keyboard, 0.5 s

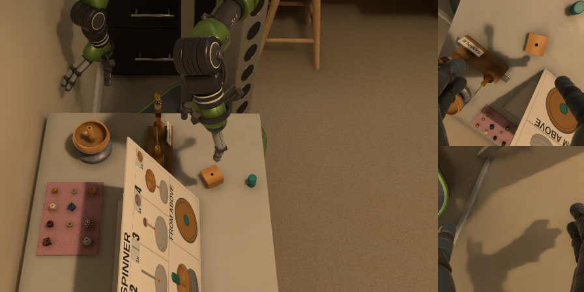R -320 1299 1116, -33 87 -36, -69 -49 -54, 126, tips 0 -75 146, 12 74 147, -12 74 147. L 25 1005 727, -9 98 19, 55 21 -81, 103, tips 0 61 145, 12 -59 147, -12 -60 147. Base. Camera 1961, 5 82 57, 100 -6 0

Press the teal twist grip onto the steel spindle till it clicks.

L> d91 f38 s15 e2 j1
